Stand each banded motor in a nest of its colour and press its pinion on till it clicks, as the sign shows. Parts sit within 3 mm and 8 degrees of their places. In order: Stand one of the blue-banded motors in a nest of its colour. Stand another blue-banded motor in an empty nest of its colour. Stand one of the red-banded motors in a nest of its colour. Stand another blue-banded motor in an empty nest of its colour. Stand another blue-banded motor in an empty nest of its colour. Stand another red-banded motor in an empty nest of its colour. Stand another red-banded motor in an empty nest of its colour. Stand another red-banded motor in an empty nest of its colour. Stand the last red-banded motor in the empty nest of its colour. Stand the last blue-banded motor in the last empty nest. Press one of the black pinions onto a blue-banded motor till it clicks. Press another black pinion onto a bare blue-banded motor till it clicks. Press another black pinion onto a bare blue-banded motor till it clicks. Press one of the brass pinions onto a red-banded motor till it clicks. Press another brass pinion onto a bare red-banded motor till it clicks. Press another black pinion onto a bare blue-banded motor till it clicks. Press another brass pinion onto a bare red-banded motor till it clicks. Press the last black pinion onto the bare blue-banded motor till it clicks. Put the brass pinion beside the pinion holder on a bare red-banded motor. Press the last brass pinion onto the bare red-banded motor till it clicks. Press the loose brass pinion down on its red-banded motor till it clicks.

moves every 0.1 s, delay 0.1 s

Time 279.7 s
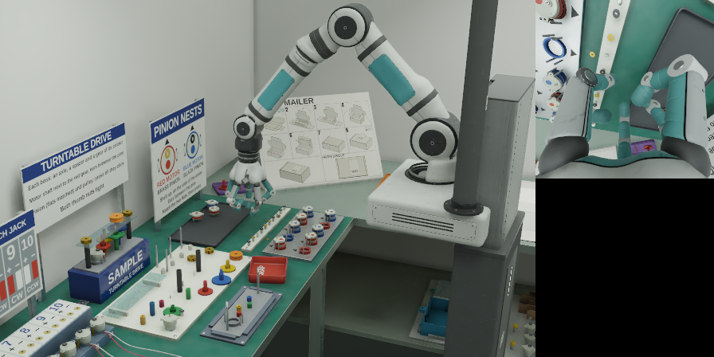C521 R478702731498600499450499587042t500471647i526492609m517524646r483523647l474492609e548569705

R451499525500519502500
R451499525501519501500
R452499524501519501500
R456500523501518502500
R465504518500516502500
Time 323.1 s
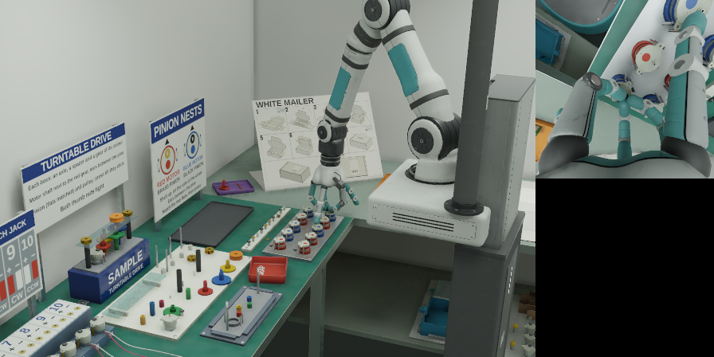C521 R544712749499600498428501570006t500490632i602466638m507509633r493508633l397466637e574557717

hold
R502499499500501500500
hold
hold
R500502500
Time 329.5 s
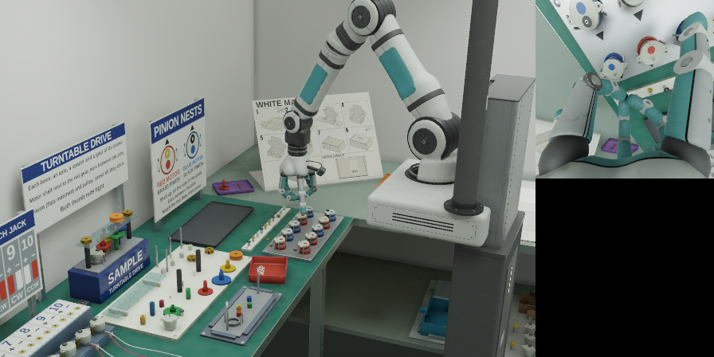C521 R524707757500600500401500512005t500490633i602467638m507508633r493508634l394465635e568560718

R509513498499496500500
R503511499
R501506500500500500500
R501502500501507500500
R501501499500514500500
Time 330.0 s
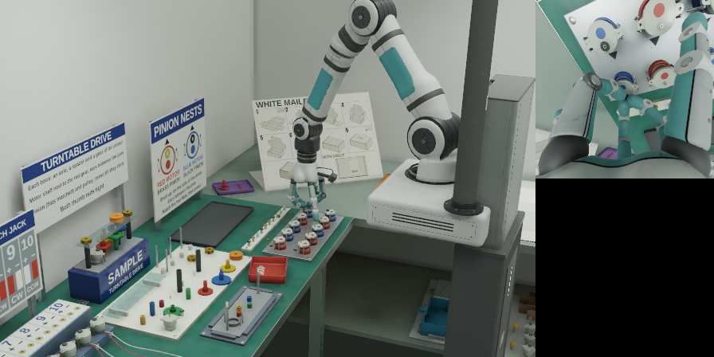C521 R528712756500600500400500508005t500490633i602467638m507508633r493508633l394465635e567562720

R501501499500517500500
R501501499500517500500
R501501499500517500500
R501501500499518500500
R501500500498518500500
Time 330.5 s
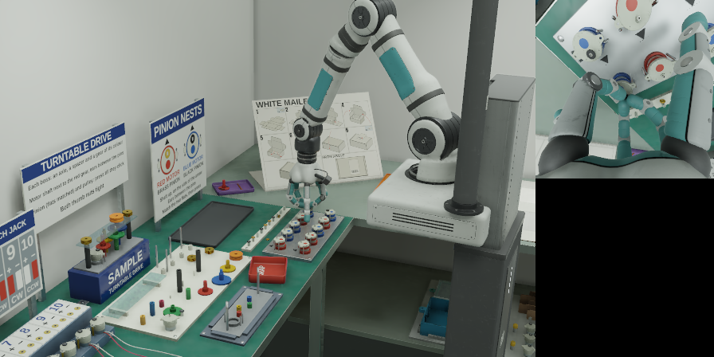C521 R528712756500600500407500538005t500490633i602467638m507508633r493508633l394465635e566562720

R501500500498518501500
R501500500499517501500
R501500500500517501500
R501500499501517499500
R501499499502516498500
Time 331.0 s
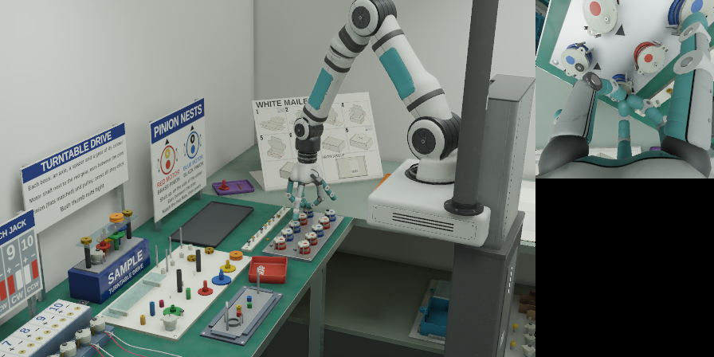C521 R528712756498600498424500565005t500490633i602467638m507508633r493508633l394465635e567562720

R501500500501511499500
R501500500
hold
hold
R501502500t500505496m497497497r503498498
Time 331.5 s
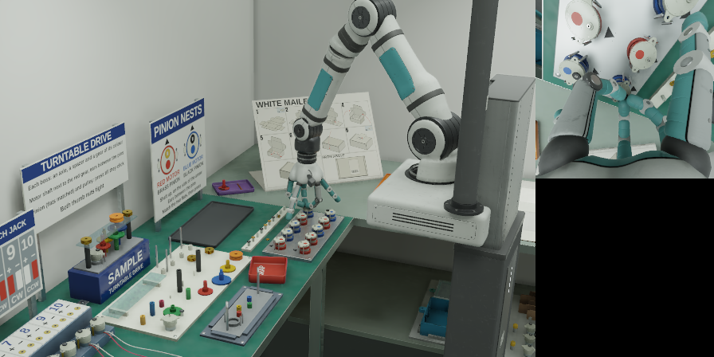C521 R528712756500600500433500574005t500490633i602467638m507508633r493508633l394465635e566562720

R501505500t500507494i498501501m496495495r504496496l503501502
R501507499t500508494i496501503m495494495r505496496l504501503
R501508499i495502503l504501503
Ri495502503l506502504
Rt500507496m495494496r505495496l505502503
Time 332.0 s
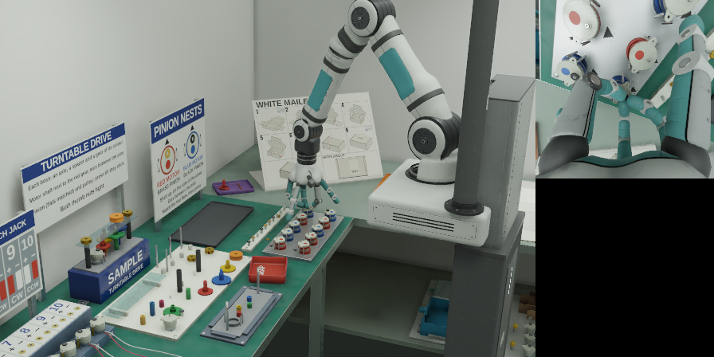C521 R527713756499600500433500574006t500490632i598468641m507509632r493508632l398467638e566563720

Ri496501502
Ri496501502l504501502
Rt500505497m496496497r504496497l504501502
R501505499t500502499i500501500m498498499r502498499l501500501
R501502499t500499500i503499499m500500501r500500501l498499499
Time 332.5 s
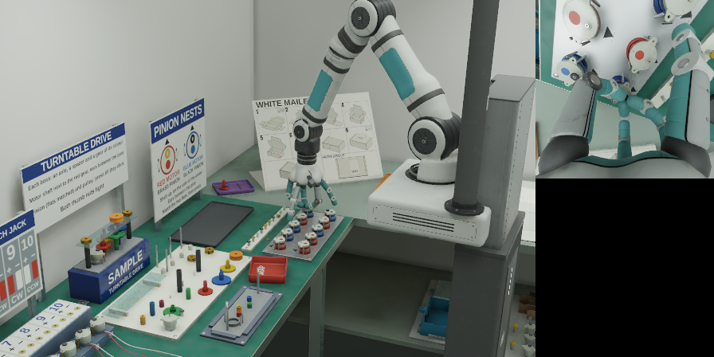C521 R527713756499600500433500574006t500490632i593470644m507509632r493508632l405469642e566563720

R501500499m500501500r500501500
R502498500t500499500m501501500r499501500
Rt500499500m501502500r499502500
R501497500t500497500i503499497m502503500r498503500l496499497
R500494499500499500500t500496500i508498495r498504500l491497493
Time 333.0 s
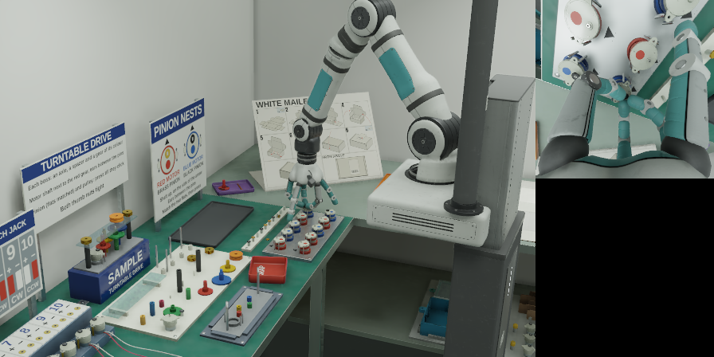C521 R528712756500600500433500574009t500488632i596469642m508510632r492509632l402468641e566562720

R500489499t500497501i510497493m501502500r499503500l489497492
R492487496500492500500t500498501i511496492l490497492
R480487492500484500500i505498495l493498494
R466492487500478500500i504498496m500501500
R457497483500476500500i504499497l497499498
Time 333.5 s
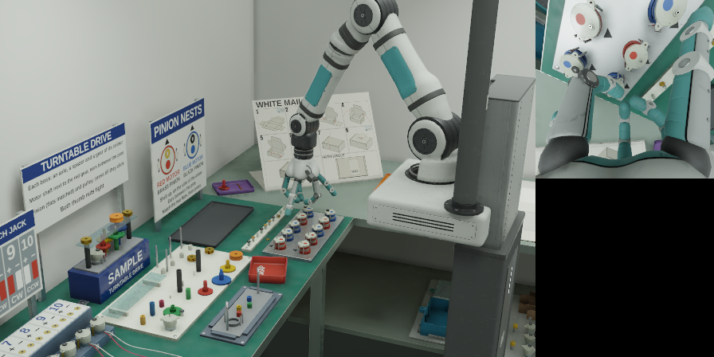C521 R522707753500600500422500563015t500484632i606465635m509512632r491512632l390464631e565561716

R457502483500476500500
R463506485500476501500
R476514490500482501500i504499497
R489521496500490501500i504499496
R498520499500496500500i504499496
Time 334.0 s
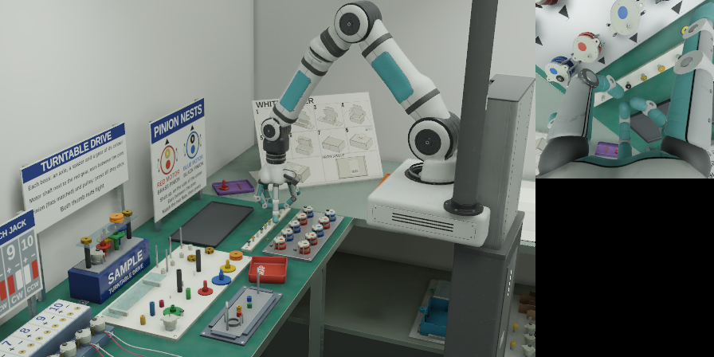C521 R503711746500600500404500528015t500484632i609465633m509513632r491512632l387463629e554568714

R501514501i503499497
R501506500500500501500
R501502500
hold
hold
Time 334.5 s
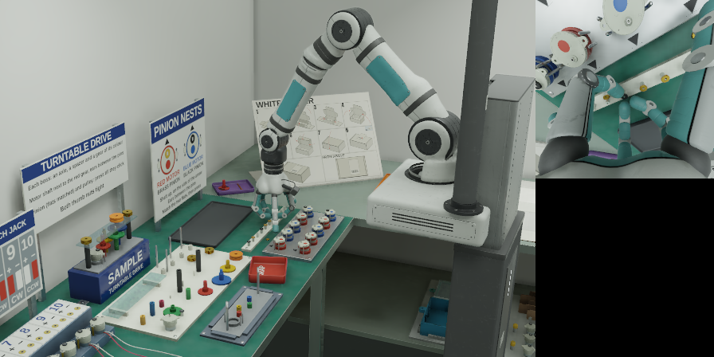C521 R503717746500600500403500526016t500484633i613464629m509513632r491512632l387463629e552570716

Rt500501500
Rt500504500m498497500r502497500
R502499501t500505500m497496500r503496500
Rt500505500
Rt500505500m497496500r503496500
Rt500505500m497496500r503496500
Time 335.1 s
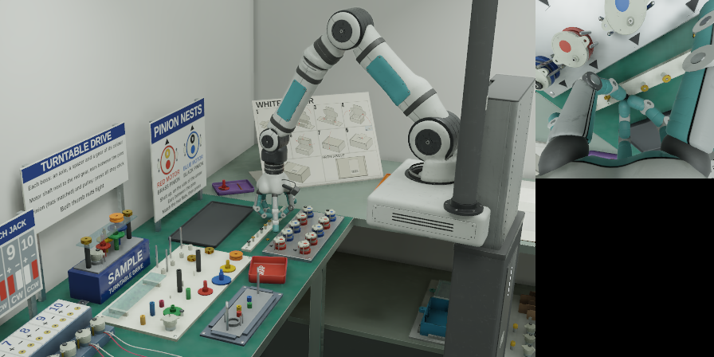C521 R503717746500600500403500526006t500490633i613464629m507509633r493509633l387463629e552570716

Rt500500499m499500500r502498500
Rt500502497i498500502m498498497r502498497l501501501
Ri495501505l504501503
Ri494502505m498499498l505502504
Ri496501503r501499499l506502505
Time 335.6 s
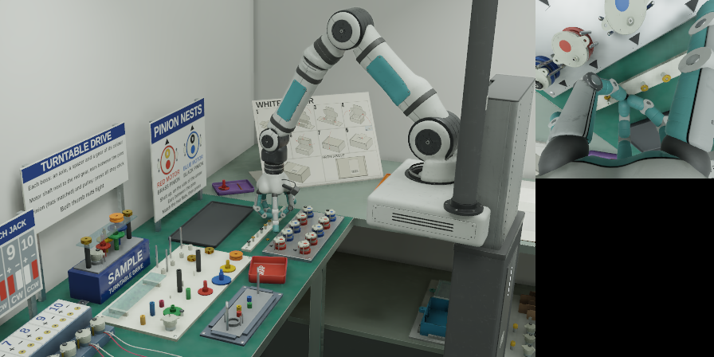C521 R503717746500600500403500526006t500490633i609465633m507509633r493508633l391465632e552570716

Ri497501502l505502504
Ri495502503l505501504
hold
R501494500
R501487500t500502499i499500501l502501501
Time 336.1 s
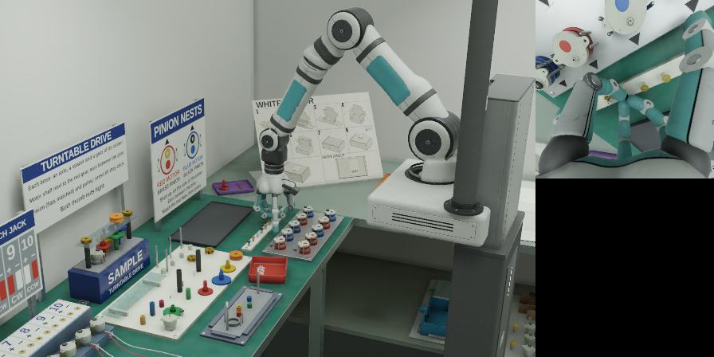C521 R503716746500600500403500526006t500490632i602467637m507509633r493508633l397466637e553570715

R505479496500498500500
R511474491500497500500
R523478481501495500500
R535489471501494500500
R543497465501493499500
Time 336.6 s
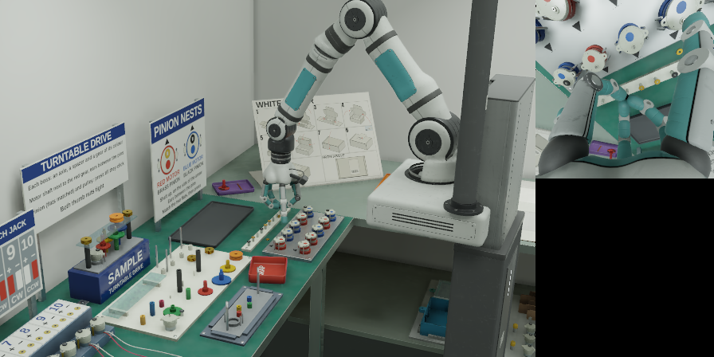C521 R512707738500600501402499520006t500490633i602467638m507509633r493508633l399467638e562560708

R545499463500493499500
R542500466500493500500
R536502471501493500500r502498498
R525507480501494499500
R514513489500496499500
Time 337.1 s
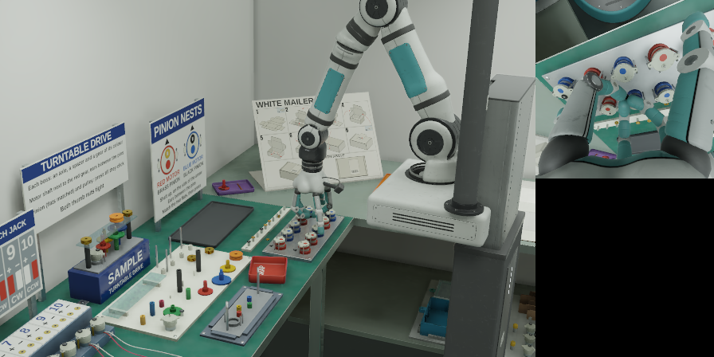C521 R532708723500600503400500507006t500490633i602467638m507509633r493508633l399467638e570553701

R506513496
R502509499
R501504500500504501500
R501501500500510501500
R501501500499514500500
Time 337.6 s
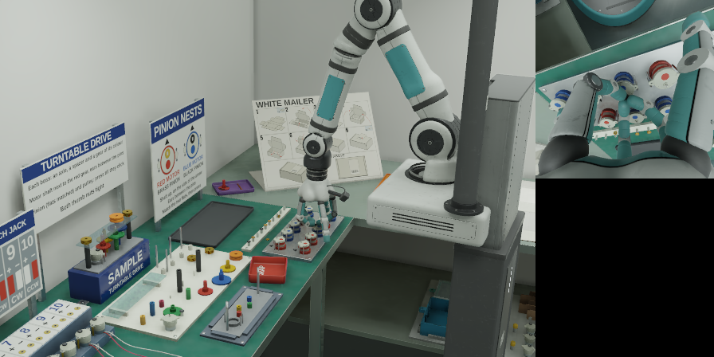C521 R533712721500600503401499512006t500490633i602467638m507509633r493508633l399467638e567555702

R501500500499515500500
R501500501498516500500
R501500501498516501500
R501500501498515501500
R501499500498515501500
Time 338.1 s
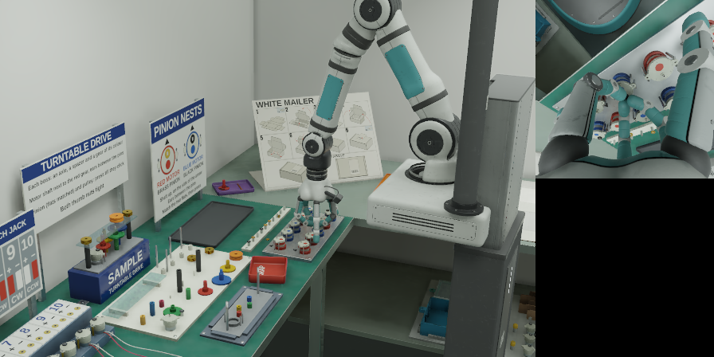C521 R533712721500600500408500539006t500490633i602467638m507509633r493508633l399467638e567555703

R501499500498515501500
R501500500499515501500
R501500500499515501500
R501499500500515500500
R501499500501515499500
